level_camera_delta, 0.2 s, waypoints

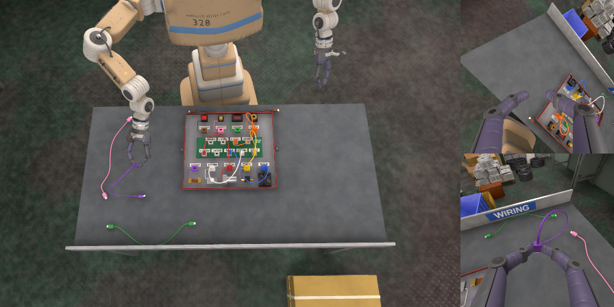R -367 1250 410, -17 64 -75, -94 11 31, 8, tips 0 -12 146, 0 13 146. L 351 1153 706, 9 81 -58, -63 -41 -66, 27, tips 0 22 146, 0 -22 147. Base. Camera 1437, 0 94 34, 100 0 0

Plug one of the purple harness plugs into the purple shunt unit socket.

R595546514496492504492t500513495i500480491 L500500500500500500501t500500500i500500500 B500500500
